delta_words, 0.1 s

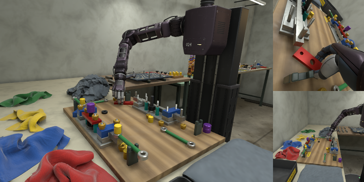R -75 287 878, 0 100 -1, -2 -1 -100, 32, tips 13 16 105, 20 61 105, 5 61 105, -8 34 55, -18 33 50. Base. Camera 319, 1 25 97, 100 -3 0

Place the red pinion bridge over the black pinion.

R right 0 close 16t500499500i500498500m501500500r500500500l500500500 B500500500
